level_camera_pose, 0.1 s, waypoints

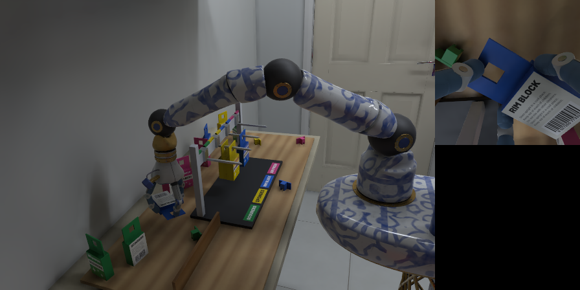R -177 576 835, -3 100 -9, -56 6 82, 57, tips 0 -33 146, 34 17 146, -34 17 146. Base. Camera 673, -3 42 91, 100 7 0
R456644459497600491444506582057t500500500i500500500m500500500 B500500500

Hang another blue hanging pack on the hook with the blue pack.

R460636445486594468456523587042t500506498i486494497m514495497
